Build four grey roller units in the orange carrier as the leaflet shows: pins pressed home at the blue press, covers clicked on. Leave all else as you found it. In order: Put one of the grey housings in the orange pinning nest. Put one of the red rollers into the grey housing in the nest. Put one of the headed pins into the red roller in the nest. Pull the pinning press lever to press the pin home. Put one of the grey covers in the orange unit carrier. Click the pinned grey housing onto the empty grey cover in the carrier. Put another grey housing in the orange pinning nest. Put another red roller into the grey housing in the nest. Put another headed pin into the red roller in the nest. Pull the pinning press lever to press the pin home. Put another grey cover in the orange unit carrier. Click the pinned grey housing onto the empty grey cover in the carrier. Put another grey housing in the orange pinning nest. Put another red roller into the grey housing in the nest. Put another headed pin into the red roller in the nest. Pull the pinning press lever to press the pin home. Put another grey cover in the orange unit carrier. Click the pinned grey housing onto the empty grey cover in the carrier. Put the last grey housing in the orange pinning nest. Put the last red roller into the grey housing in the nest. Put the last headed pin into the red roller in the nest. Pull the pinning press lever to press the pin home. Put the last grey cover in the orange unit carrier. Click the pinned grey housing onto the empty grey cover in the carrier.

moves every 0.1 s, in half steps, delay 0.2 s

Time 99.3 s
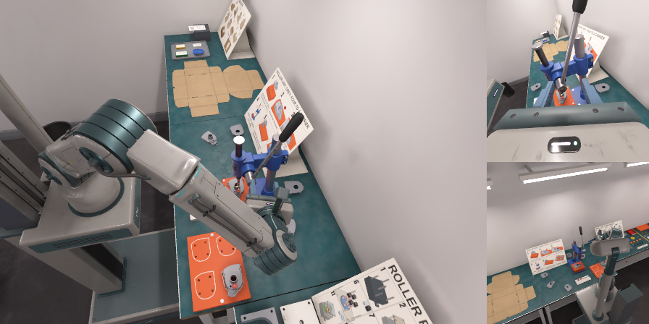C551 R516646351500534594599512496054e450575323

R550412566499506519500
R537436584498506516500
R520458589498504510492
R506482575
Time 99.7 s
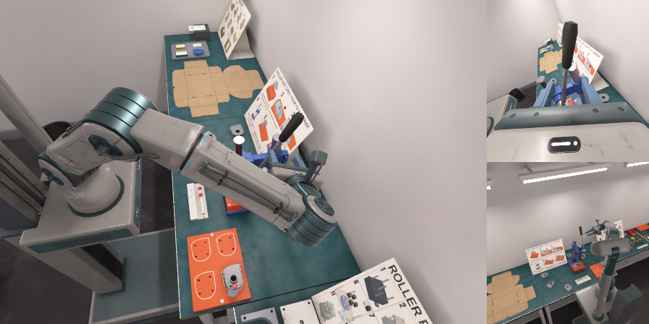C551 R528621359495534594597524496054e452573329

R501500554502502501492
R499504525
R499502508500500500480
hold
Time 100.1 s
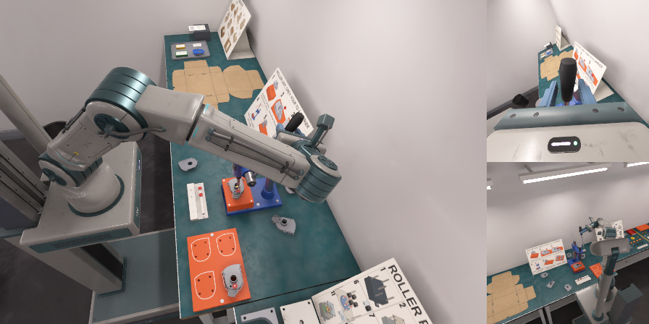C551 R531616375495534594596529495040e451569337

hold
hold
hold
R500500500501500498490
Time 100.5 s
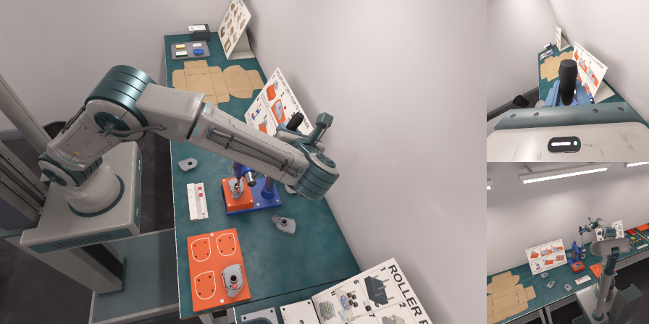C551 R531616376495534594595530494027e451569337

hold
hold
R484492496500500487500
R465484491502500477500
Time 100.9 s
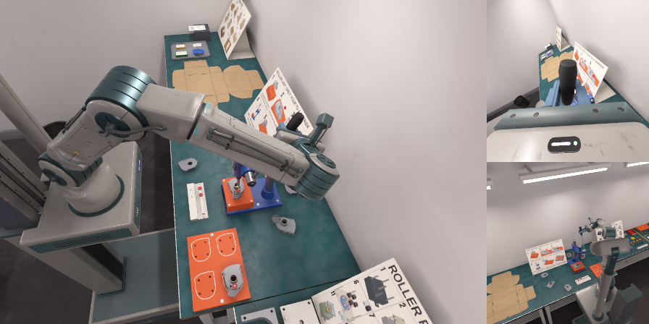C551 R531616376495534594595531494027e452569337

R437478487506500466500
R411476482508498456500
R387484477510498444500
R371496474510498438500
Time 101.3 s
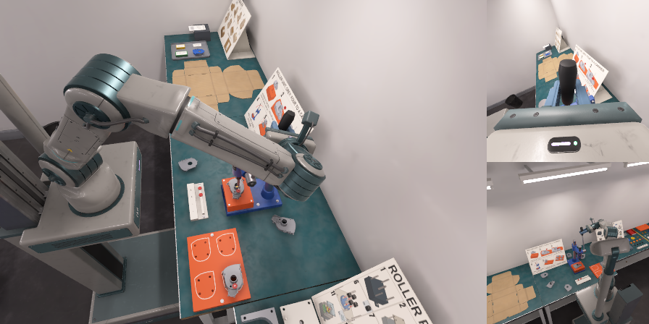C551 R526614375498533594598521494027e444562337

R366514472511498436500
R369532473510498438500
R377548476511498440500
R387560477513498443500
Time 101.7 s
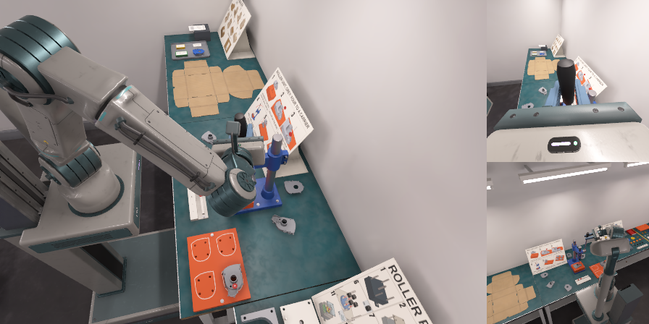C551 R498612369512521597597475493025e423550337

R400570482511496447500
R416574486509498452500
R432574488510498457500
R443570492509498465500
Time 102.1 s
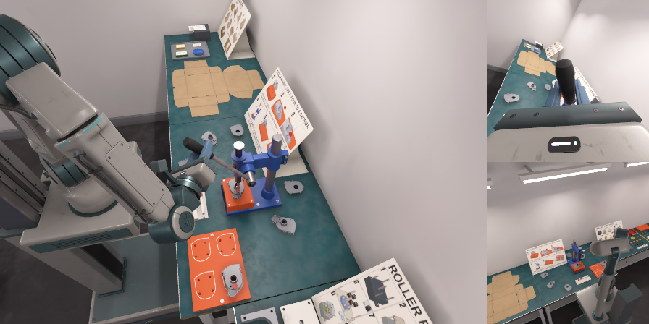C551 R477622364518508598580440490025e418550332

R457564495506498472500
R463562495504498478500
R471556498502498484500
R475552497500498487500
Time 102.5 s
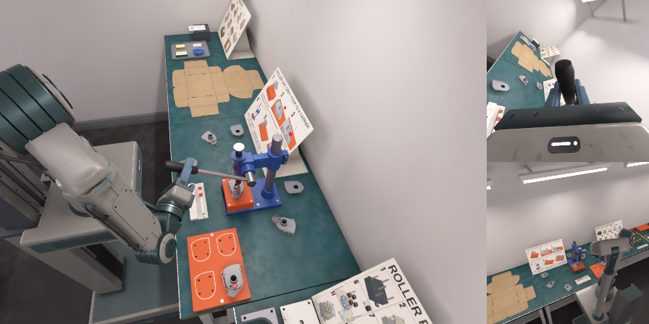C551 R464638361518493598552416484026e426560317

R481542499500498494500
R485536501500498496500
R489528500498498499500
R491522501497498503500
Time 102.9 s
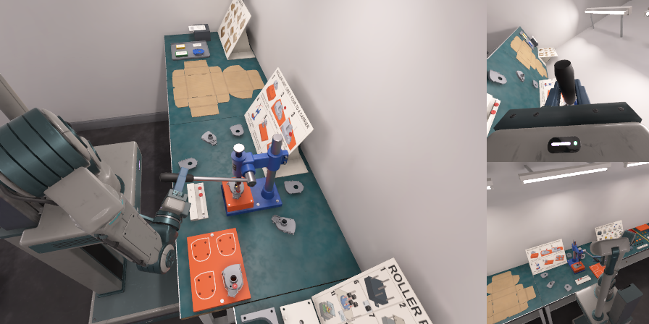C551 R460646360516487598540410482026e430569308

hold
hold
hold
R493518502498498506500
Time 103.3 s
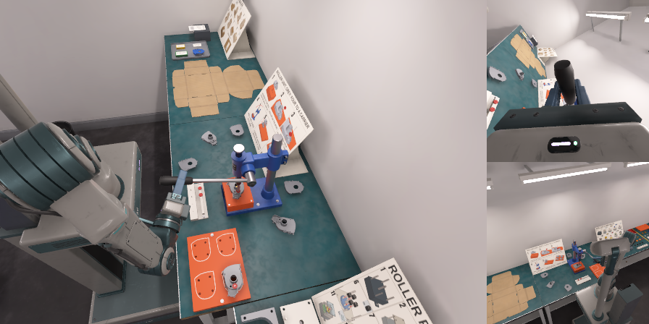C551 R459649360516485598535408481026e431571306

R491522501499498504500
hold
hold
hold
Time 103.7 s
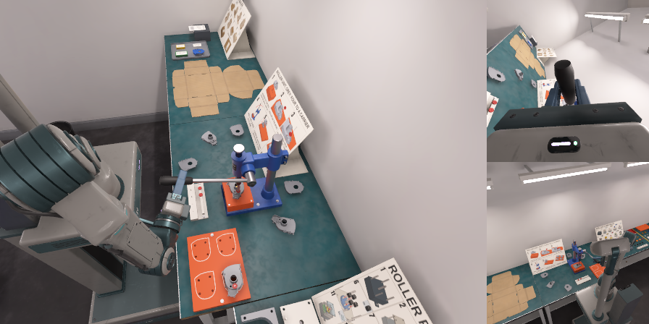C551 R459649360515484598535408480026e432572305

R497504503493498514500
R503482503491498524500
R517452506491498537500
R531426509489498547500
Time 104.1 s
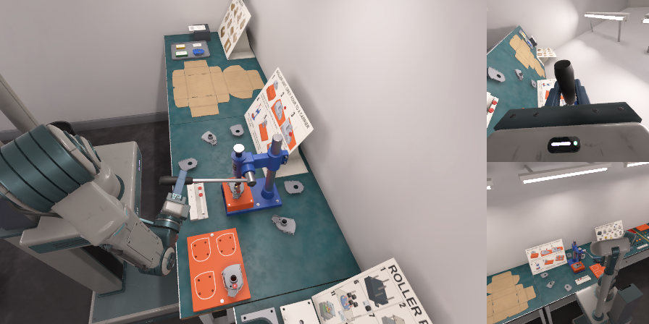C551 R459649360515484598535409480026e431571306

R549412512488498555500
R567406516489498560500
R587408519487498563500
R603416521488498566500
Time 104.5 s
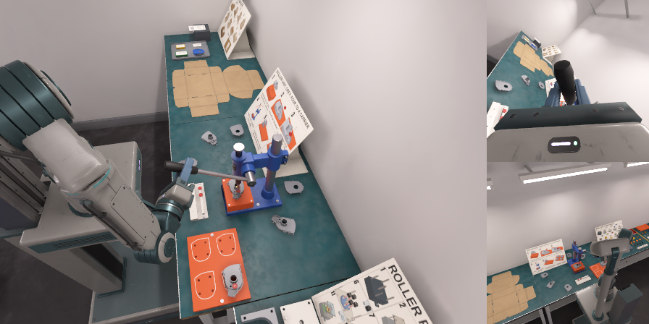C551 R466634362518498598561422487026e423556323

R617430524488500566500
R625446525487502563500
R629466526489502560500
R630482525487502557500e572536490
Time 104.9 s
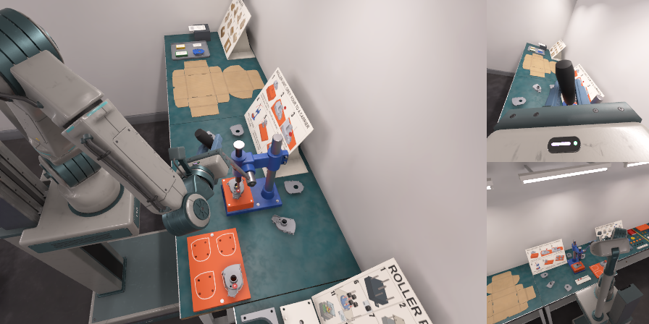C551 R486616366513515598590458495025e419549337

R621498524489504553500
R609510521489504547500
R594518518492504538500
R582522515493504530500
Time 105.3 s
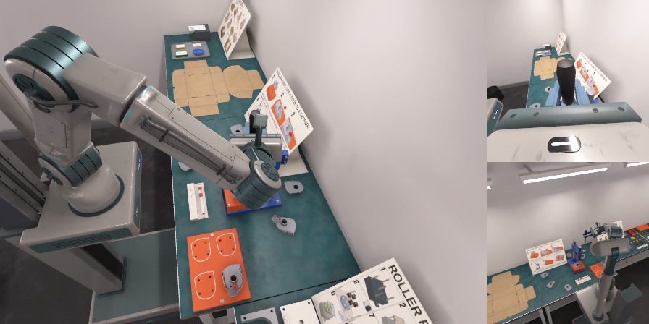C551 R509611371504528596600495497025e434556337

R562520512495504519500
R544516508496504511528
R524508505
hold
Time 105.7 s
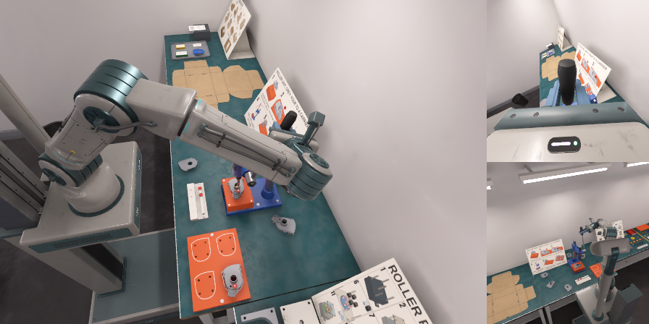C551 R526615375494533594596526497026e450567337

R502496501
hold
hold
hold
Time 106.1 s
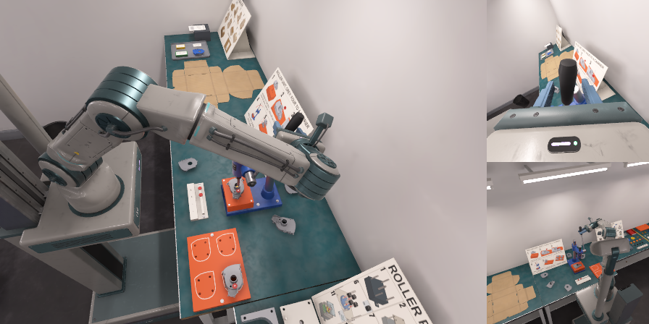C551 R530616376494534594595529495054e452569337

hold
hold
hold
hold
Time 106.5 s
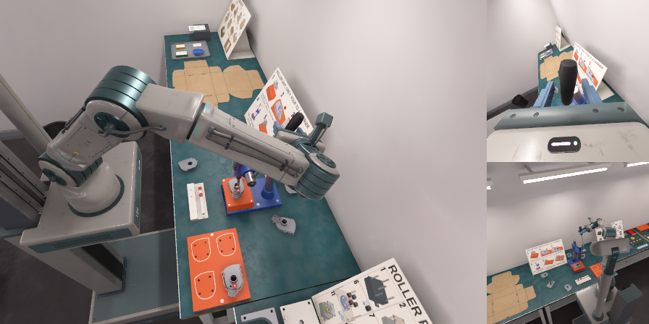C551 R531616376495534594596529495054e451569337

hold
hold
hold
hold
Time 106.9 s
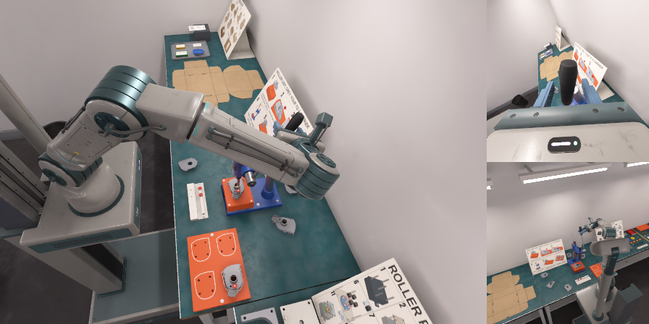C551 R531616376495534594596529495054e451569337

hold
hold
hold
hold
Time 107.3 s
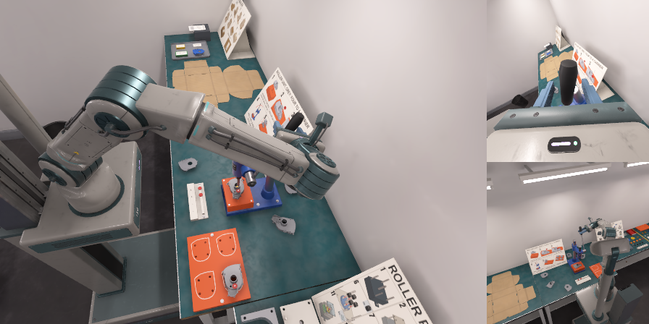C551 R531616376495534594596529495054e451569337

hold
hold
hold
hold
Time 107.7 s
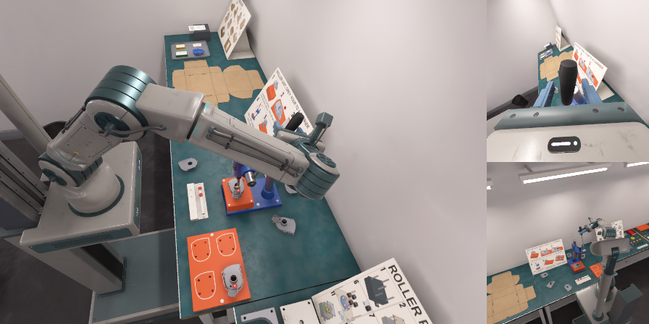C551 R531616376495534594596529495054e451569337

hold
hold
hold
hold
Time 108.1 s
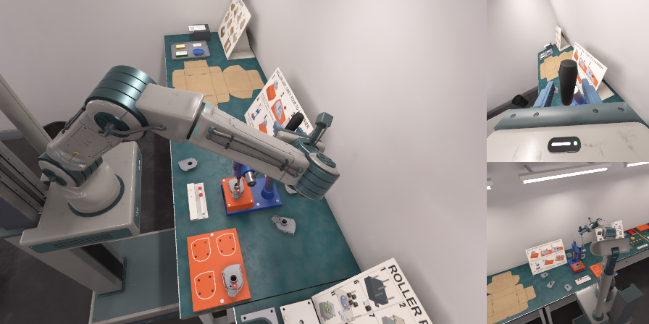C551 R531616376495534594596529495054e451569337

hold
hold
hold
hold
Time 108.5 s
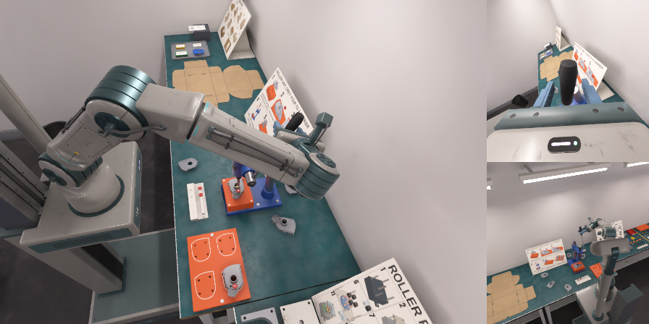C551 R531616376495534594596529495054e451569337

hold
hold
hold
hold
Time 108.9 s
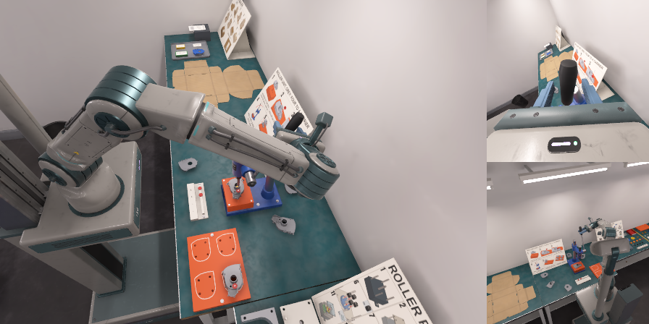C551 R531616376495534594596529495054e451569337

hold
hold
hold
hold
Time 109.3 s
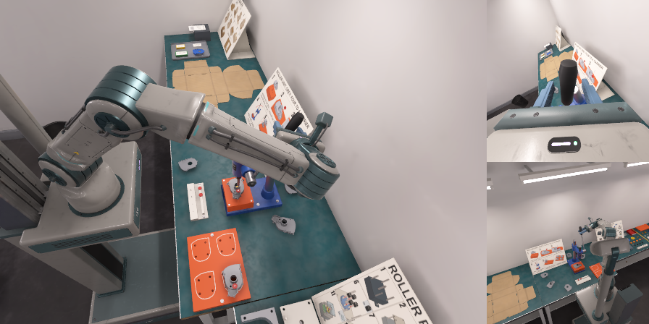C551 R531616376495534594596529495054e451569337

hold
hold
hold
hold
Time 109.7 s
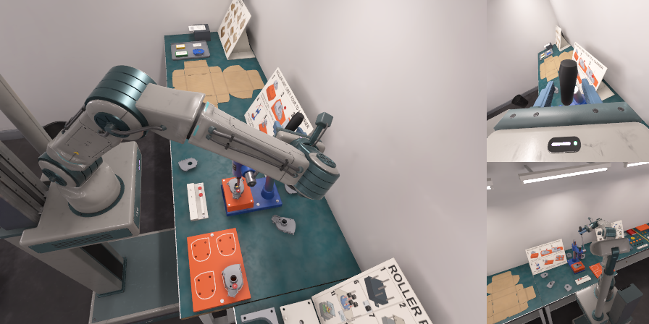C551 R531616376495534594596529495054e451569337

hold
hold
R502490473
R499480444498500499505
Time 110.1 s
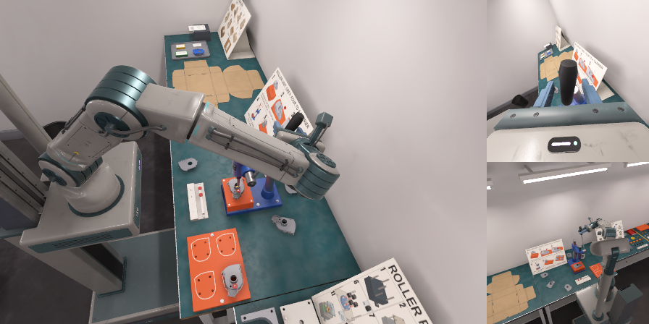C551 R531616376495534594596529495054e451569337

R481480429494496487500
R458486435489488472505
R428500458480478456500
R406516484473470445503
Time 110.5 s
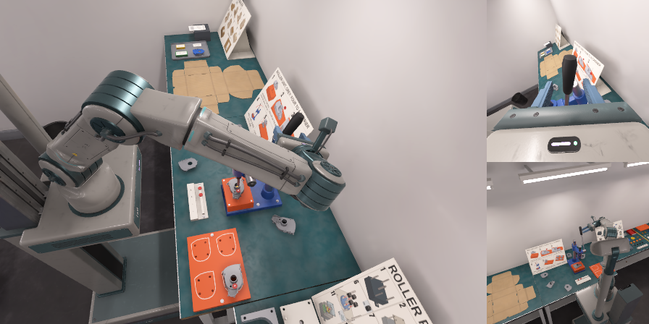C551 R530613368495536593596527495059e450569334

R393536514471464445500
R392552539472460449500
R398562556474458454500
R405564565477458459504
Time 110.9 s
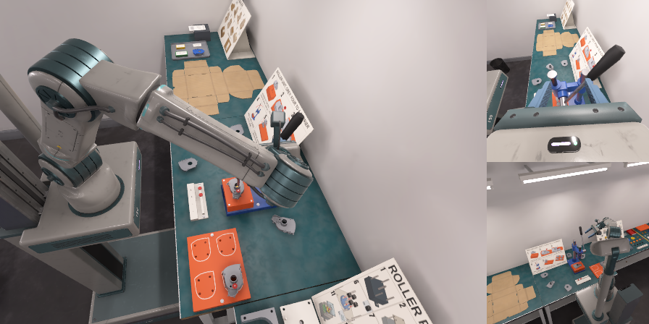C551 R511616361495554584598489513067e435556337

R409564567479460465500
R413564568480460467500
R417568569481458470500
R420572571481456472500
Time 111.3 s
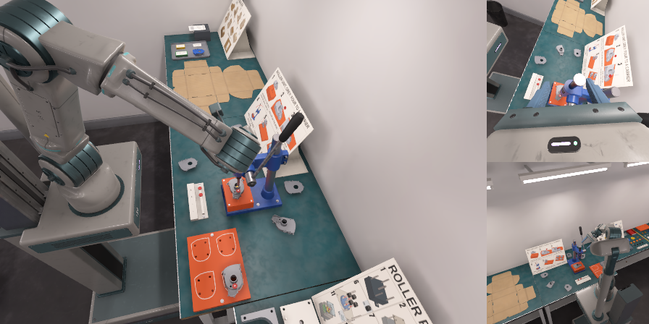C551 R490630375491569571582465545071e420547347

R425576570480456473500
R429578570480456473503
R435582567480456473500
R442586566478454473500
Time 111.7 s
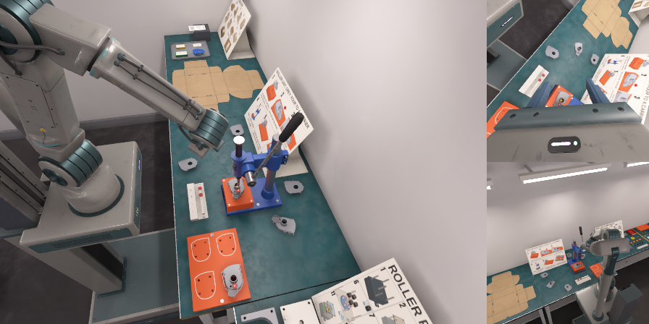C551 R473646390487581557554457573071e412544355

R446592565477454475500
R453596564477454475500
R461596560477456476500
R466596558474456478500e572532565
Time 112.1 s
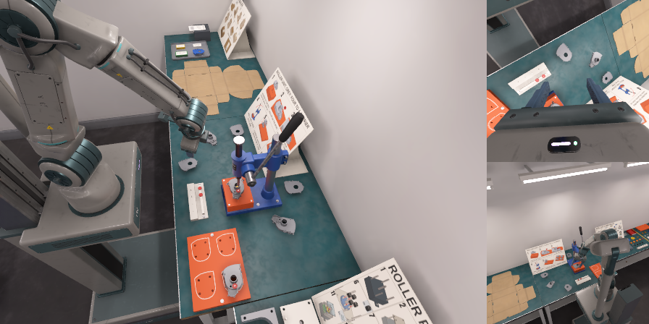C551 R461662403487590541522462590074e415544361

R468594557475458480500e567540589
R471590555477458483500e550546612
R473588550476460485500e531552631
R474590546477464487500e509558642
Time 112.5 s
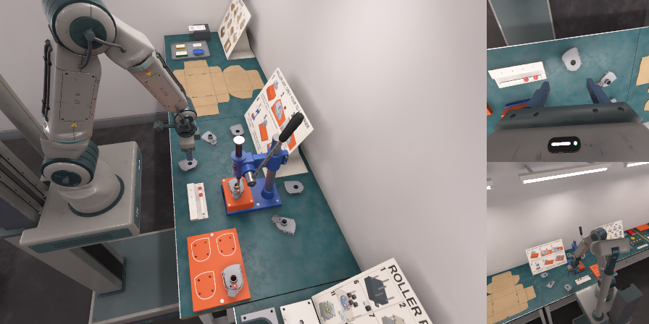C551 R452686417493598518481481596074e430551374

R481582534482472491500e497558625
R492562516e499546583
R499538502
R501516498500500500500
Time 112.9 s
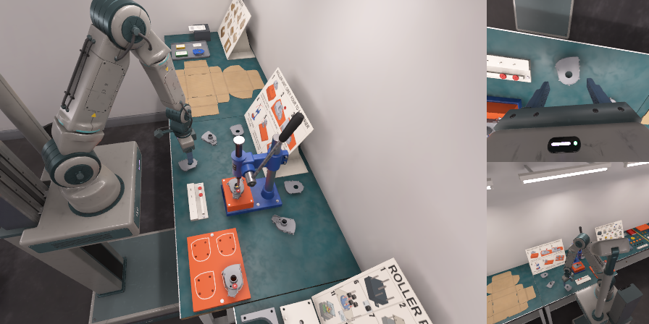C551 R446705427499600501455499589074e433563402

hold
hold
hold
hold
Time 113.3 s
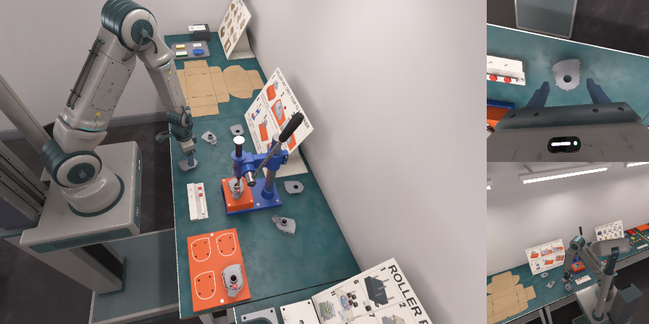C551 R446711428500600500454500589074e434567408

hold
R501520498500500500497
R501542496500500500495
R503546499
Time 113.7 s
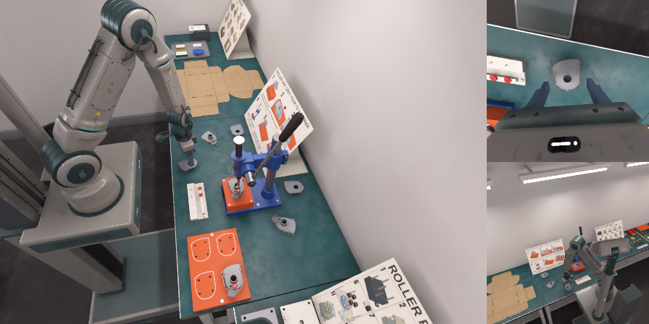C551 R446710428500600500454500589074e434567408

R502536501
R500518500
hold
R500500500
